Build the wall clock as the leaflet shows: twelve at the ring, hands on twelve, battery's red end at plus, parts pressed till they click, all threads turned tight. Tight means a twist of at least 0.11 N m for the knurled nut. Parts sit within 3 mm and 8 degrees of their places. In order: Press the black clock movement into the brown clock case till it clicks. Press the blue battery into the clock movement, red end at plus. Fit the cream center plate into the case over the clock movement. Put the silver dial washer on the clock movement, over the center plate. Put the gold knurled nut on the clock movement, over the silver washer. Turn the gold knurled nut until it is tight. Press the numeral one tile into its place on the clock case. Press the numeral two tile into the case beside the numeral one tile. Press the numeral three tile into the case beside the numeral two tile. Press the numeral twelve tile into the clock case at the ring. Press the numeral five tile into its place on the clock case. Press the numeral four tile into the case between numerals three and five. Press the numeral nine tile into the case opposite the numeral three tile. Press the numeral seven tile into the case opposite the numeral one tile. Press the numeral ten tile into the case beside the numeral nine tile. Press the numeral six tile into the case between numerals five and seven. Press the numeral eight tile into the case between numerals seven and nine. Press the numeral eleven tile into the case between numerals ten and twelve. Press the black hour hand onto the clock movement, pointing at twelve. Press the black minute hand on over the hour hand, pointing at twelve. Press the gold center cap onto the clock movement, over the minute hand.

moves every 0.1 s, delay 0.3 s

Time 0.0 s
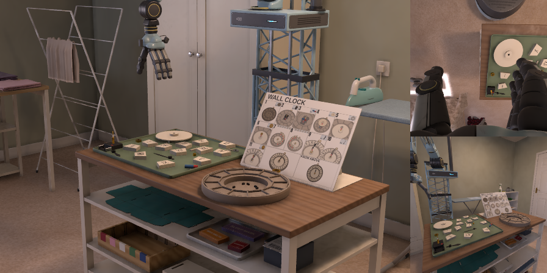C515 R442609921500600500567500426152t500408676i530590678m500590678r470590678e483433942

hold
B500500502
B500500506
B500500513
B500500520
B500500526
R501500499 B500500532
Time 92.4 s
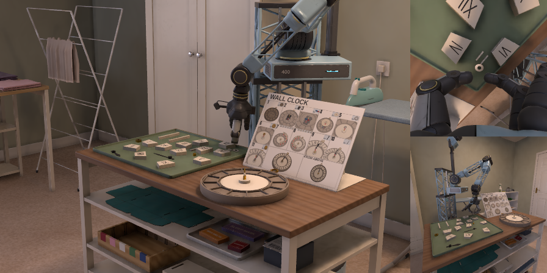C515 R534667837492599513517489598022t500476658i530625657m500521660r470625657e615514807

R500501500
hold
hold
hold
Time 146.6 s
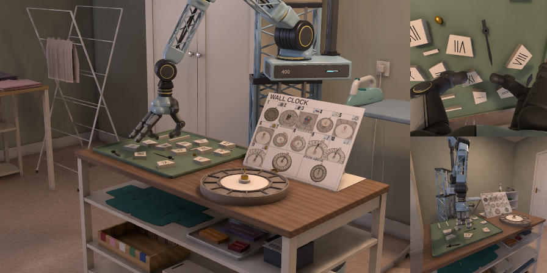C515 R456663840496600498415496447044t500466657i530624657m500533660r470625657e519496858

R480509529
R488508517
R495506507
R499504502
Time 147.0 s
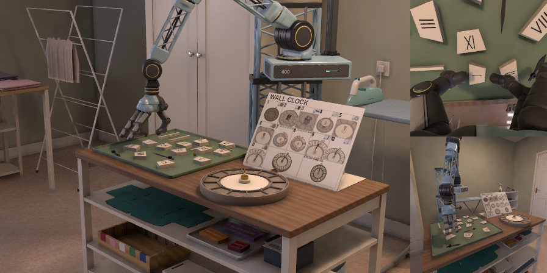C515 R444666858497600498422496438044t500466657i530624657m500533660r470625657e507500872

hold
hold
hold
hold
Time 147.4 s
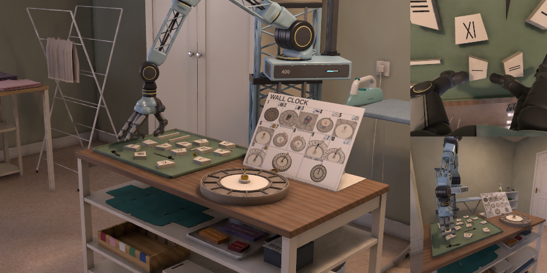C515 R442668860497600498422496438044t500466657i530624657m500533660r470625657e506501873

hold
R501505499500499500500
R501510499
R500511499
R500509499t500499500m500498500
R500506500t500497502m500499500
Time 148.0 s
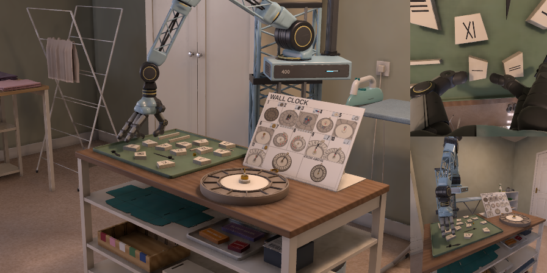C515 R443670860497600498422496437044t500466657i530624657m500533660r470625657e505503873

R500504500t500501500i500497502m500496499r500498501
R500502500t500502500i500501500m500499500r500500499
Rr500501499
Rt500499500m500499501
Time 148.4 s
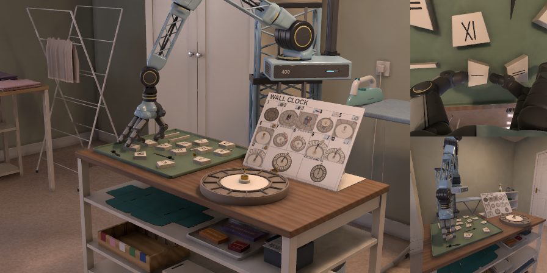C515 R443673860497600498422496437044t500464658i530624657m500532660r470624657e503505873

Rt500502500m500495500
Rt500505500m500495500
Rt500506500m500495500
Rt500505500m500499500
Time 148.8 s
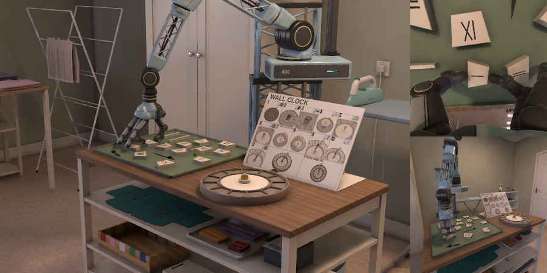C515 R443674860497600498422496437040t500466658i530624657m500529660r470625656e503505873

Rt500501499i500500501m500498499r500499501
Ri500496504r500496504
Ri500493506m500497499r500495504
R500499500i500496504m500497499
Ri500498501r500497503
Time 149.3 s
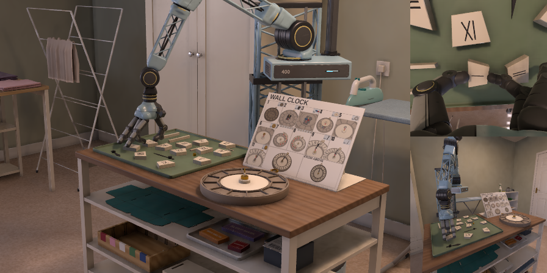C515 R443673860497600498422496437036t500469658i530625657m500528660r470625657e503505873

R500498500r500495503
hold
hold
hold
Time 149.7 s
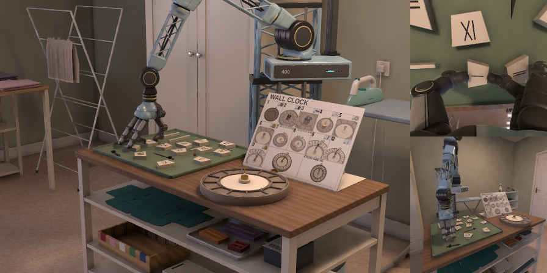C515 R443673860497600498422496437036t500468658i530617664m500527660r470620661e503505873

R500497500t500502499i500504497m500496498r500498502
R501493500i500503498
R502484499t500503499i500501499m500495498r500496503
R504476495r500494504
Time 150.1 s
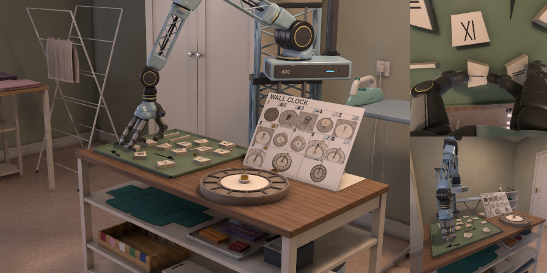C515 R442673860497600498422496437036t500468658i530614666m500527660r470615664e504505873

R514471483500501500500i500498501r500493504
R525472470500502500500i500497502r500494504
R533480458500503500500i500495503
R537489452501504500500i500494504
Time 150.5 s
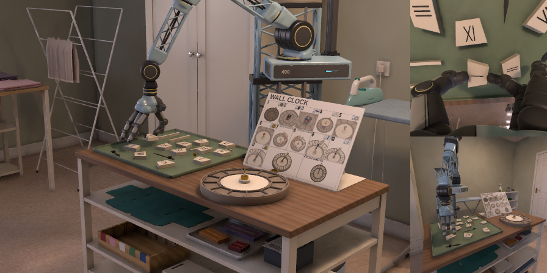C515 R445664857496600498422496438036t500468658i530615665m500527660r470609668e509497872

R539495450501504500500e534494461
R540496450500504500500i500495503e534496464
R540496451500504499500
R539496451500504499500
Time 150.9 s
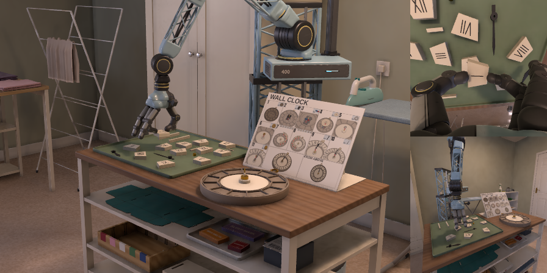C515 R460658837496600498418496442036t500468658i530609669m500527660r470606671e523491858

R539496449500504500500
R540497450500504500500
R541496451500504500500
R541497451500505500500
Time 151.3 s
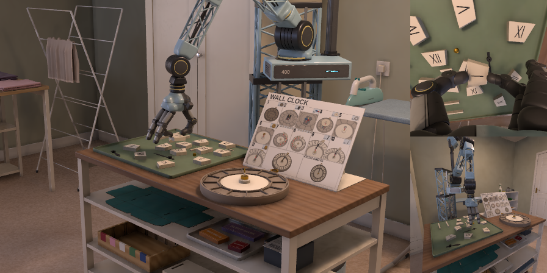C515 R478656815496600498415496448036t500468658i530606671m500527660r470606671e538491844

R541497451500505500500
R541497452500504500500
R541496452500504500500
R542496453500504500500
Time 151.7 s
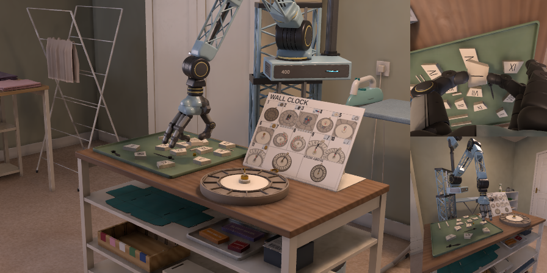C515 R495655794496600499411496454036t500468658i530606671m500527660r470606671e554492832

R544496453500504500500
R544497454500504500500
R545497456499504500500
R547496457499504500500
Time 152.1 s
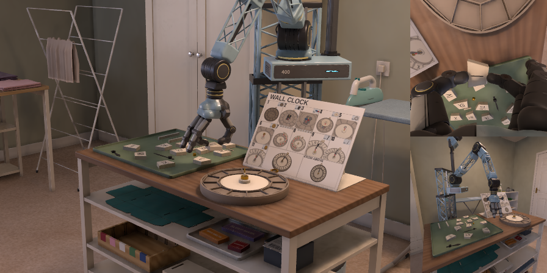C515 R514653773496600499408496460036t500468658i530606671m500527660r470606671e571495823

R548496459500504500500
R550497461500505500500
R552499463500504500500
R552502465499503500500
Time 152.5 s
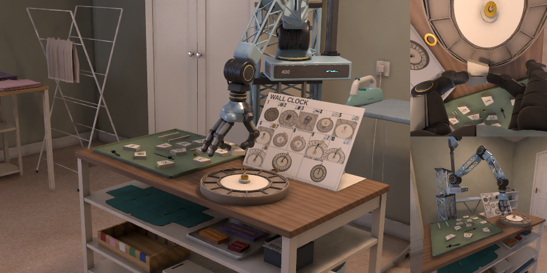C515 R534651754496600499406496466036t500468658i530606671m500527660r470606671e587499816

R546513469499503500500e533521487
R537523474e526526485
R523527485e512523488
R509522494e502516492
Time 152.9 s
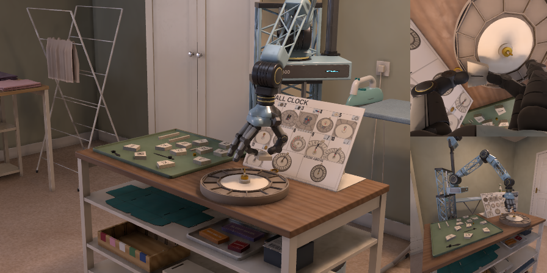C515 R556653738496600499404496472036t500468658i530606671m500527660r470606671e602505811

R500514500e498509495
R499506500e498503498
R500502500e498501499
R500501501e499500500
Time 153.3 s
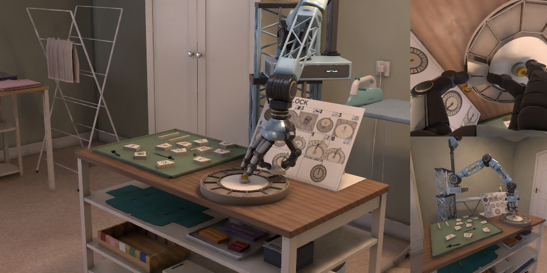C515 R562663734496600500404496472036t500468658i530606671m500527660r470605671e606513807

Re499500500
hold
hold
R501504499500502500500
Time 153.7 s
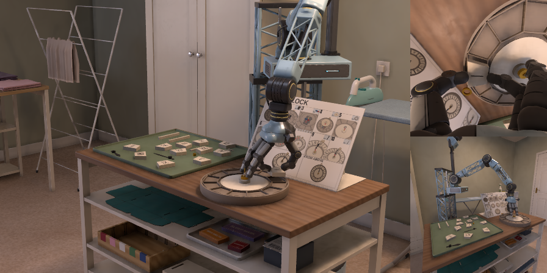C515 R562664734496600499404496472036t500468658i530606671m500527660r470605671e605514807

R501509498i500501499m500496499r500501499
R501511499i500502499r500503498
R500509500500501500500t500502499i500504498m500497499r500504498
R500508500i500504497r500504497
R500508500i500504497r500504498
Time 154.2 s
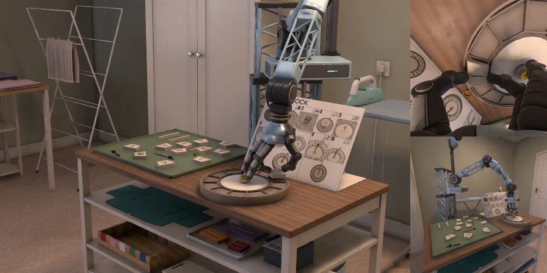C515 R562666734496600499404496474036t500468658i530606671m500527660r470606671e605516806

R500509500r500503498
R500511501t500502500i500503498r500503498
R500513501i500503498r500502499
R500514501
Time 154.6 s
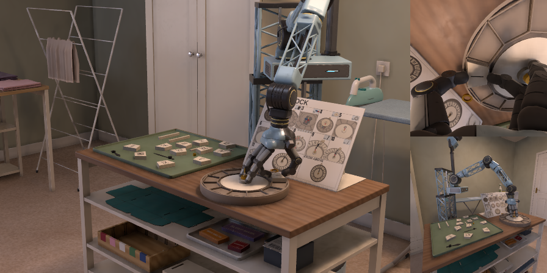C515 R562669734496600499403496475036t500468657i530610668m500527660r470611667e605518805

R500514501r500501499
Rr500500499
Rr500501499
Ri500501499
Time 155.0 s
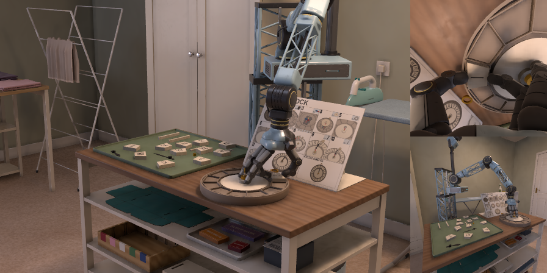C515 R562670734496600499403496475037t500467656i530613666m500527657r470614666e605519804

R500510501t500502501i500501500m500497502r500501500
R500505501t500501500m500499501r500499501
R500500501t500499500i500499501m500500501
R500496501m500501500
R500493501t500499500r500499500
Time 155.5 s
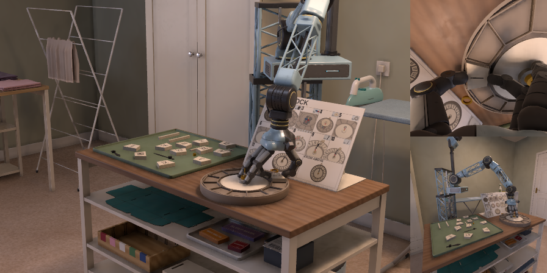C515 R562670734496600499403496475037t500467656i530615665m500527657r470615665e605519805

R500490500t500499500i500501499m500502500r500501499
R499487500i500506495m500503502r500506495
R495483503t500499501i500509493m500504502r500509493
R489480509501499500500i500509493r500508493
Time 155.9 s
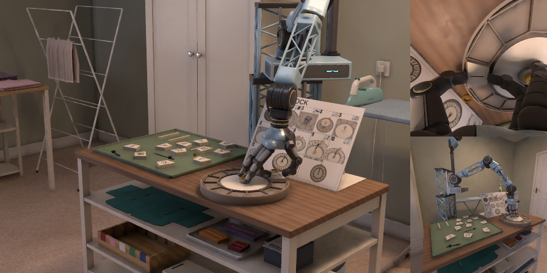C515 R562668734496600499403496475039t500466657i530613666m500528657r470613666e605517805

R475483521501498500500i500506495m500503501r500506495
R462489531500496500500i500503497r500504497
R453496538500494500500i500502498m500501501
R450500540500492500500
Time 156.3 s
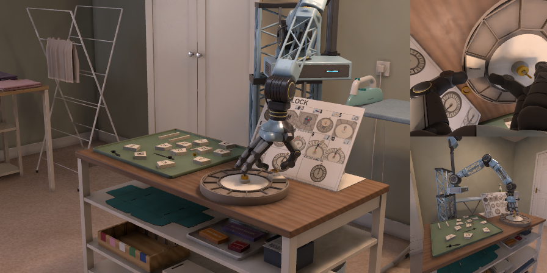C515 R559661737496600500404496474043t500465657i530622659m500531659r470621659e603510809

R450502541500490500500
R450502542501490500500
R449502542501491500500
R450503541500491499500
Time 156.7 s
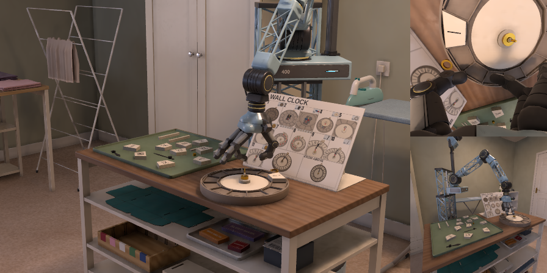C515 R539659753496600499407496464045t500465657i530624657m500533660r470625657e586502814

R449502541500491500500
R449502541500491500500
R451502541500490500500
R449503542500491500500
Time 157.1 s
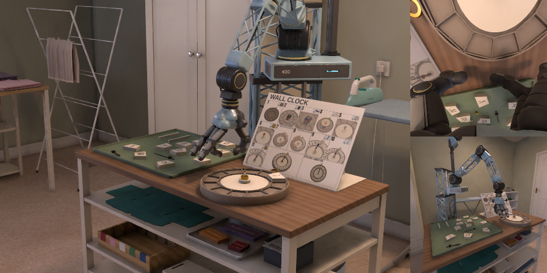C515 R516660771496600498413496450045t500465658i530624657m500533660r470625657e566498822

R449502541500491500500
R450502541500491500500
R450502541500491500500
R450502541500491500500
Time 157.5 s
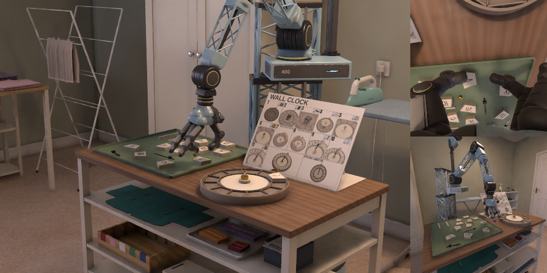C515 R494661789496600498422495438045t500465658i530624657m500533660r470625657e546497832

R449502541500490500500
R450502541500490500500
R450503541500491500500
R450502541500491500500
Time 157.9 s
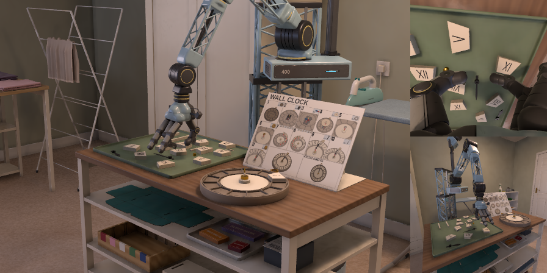C515 R472662807496600497432496427045t500465658i530624657m500533660r470625657e529498845

R450502541500491500500
R450503541500492500500
R452504539500494500500
R456505536500497500500
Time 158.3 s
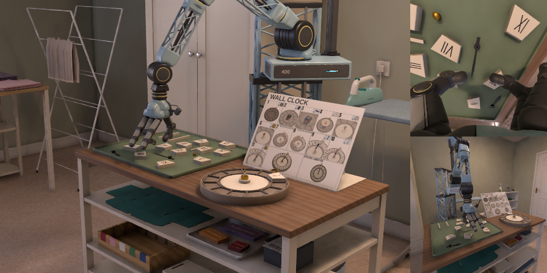C515 R451663825497600497443496418045t500465658i530624657m500533660r470625657e513502859

R467507528
R479507517
R490506507500500501500
R497504502
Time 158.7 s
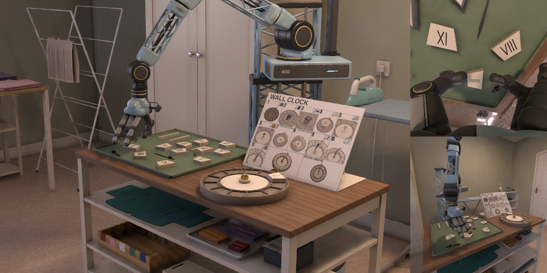C515 R431665842498600497450497414045t500465658i530624657m500533660r470625657e502509871

hold
R500501500
hold
hold
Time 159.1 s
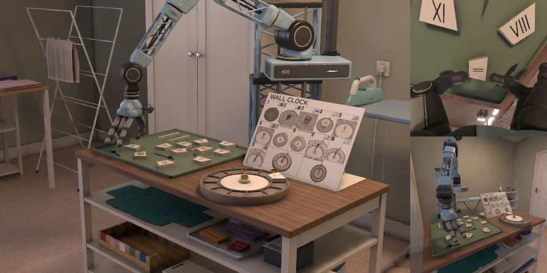C515 R427668845498600497450496414045t500465658i530624657m500533660r470625657e500511872

R501500500
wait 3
R501505500
R501510499500499500500
R501512499
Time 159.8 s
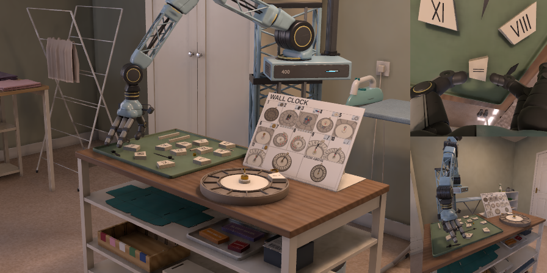C515 R427668845498600497450496414045t500465658i530624657m500533660r470625657e500511872

R500510500t500502500m500498500
R500506500t500503500i500499501r500498501
R500504500t500503500i500496504r500496503
Rt500501500i500501500r500501499
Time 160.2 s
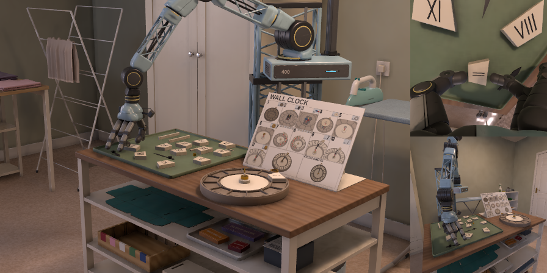C515 R427672845498600497451496413044t500465658i530624657m500533660r470625657e499515871

hold
Rt500502500m500499500
Rt500505500m500495500
hold
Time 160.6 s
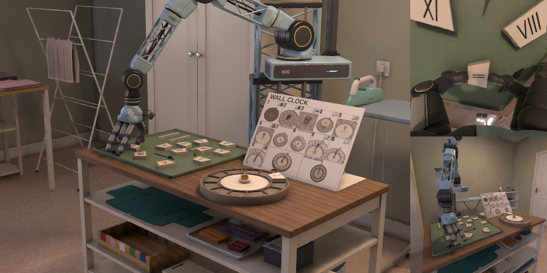C515 R427674845498600497451496413041t500467657i530624658m500531660r470624657e498515871

Rt500499500m500495500
Rt500499500i500501499m500499500r500499501
Rt500500499i500499501m500498499r500496504
Rt500502499i500498502m500498499r500494506
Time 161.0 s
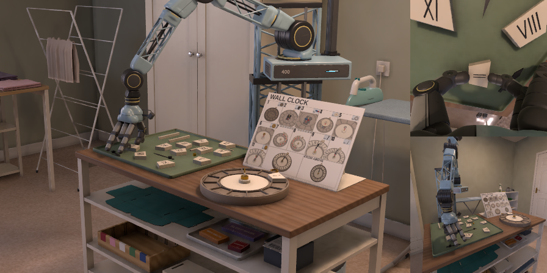C515 R427673845498600497451496413036t500469658i530623658m500529660r470625656e498515871

Ri500498502r500494505
R500499500i500498502r500497502
R500498500r500498501
Ri500498501r500497502
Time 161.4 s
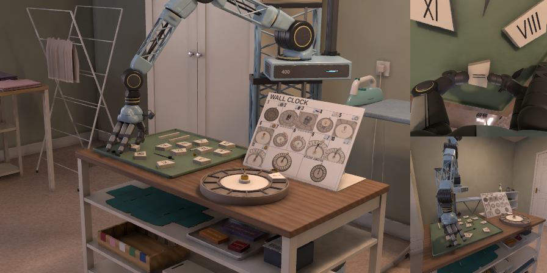C515 R427673845498600497451496413036t500469658i530622660m500528660r470620661e498515871

hold
hold
R500496500t500503500i500495504m500496499r500496503
R501492500t500503499i500493505r500494504
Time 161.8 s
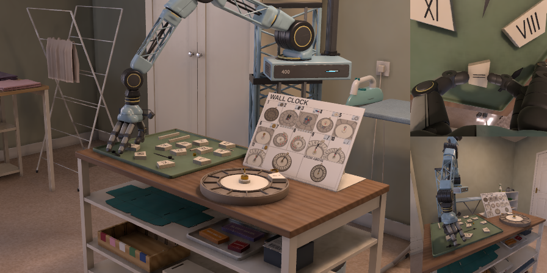C515 R427673845498600497451496413036t500469658i530618662m500528660r470617663e498515871

R505486497i500492506r500493505
R512481493500499500500i500493505m500495498r500494504
R526481483500496500500i500494504r500495503
R540485474500492500500
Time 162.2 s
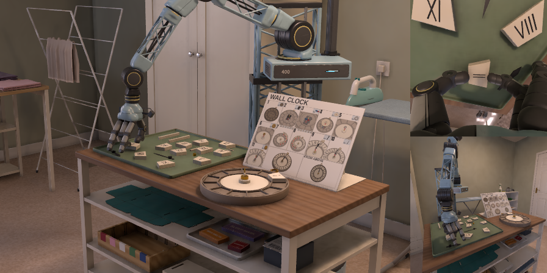C515 R428670844498600497451496413036t500469658i530613666m500528660r470611667e500513871

R549491467500487500500
R553496466500482500500i500498501r500499501
R554499466500480499500
R554499465500479499500
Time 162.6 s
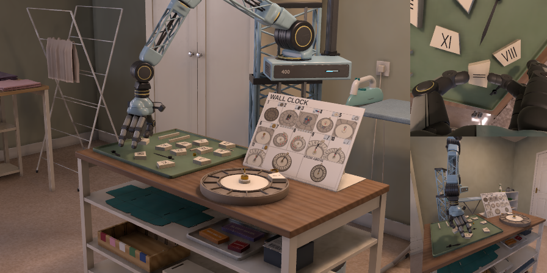C515 R443664834497600496461496408036t500469658i530607670m500528660r470606670e508503867

R553498464500479500500e524489479
R553498465501480500500e524491478
R553498463501480499500e522493480
R552498462500479499500e522494480
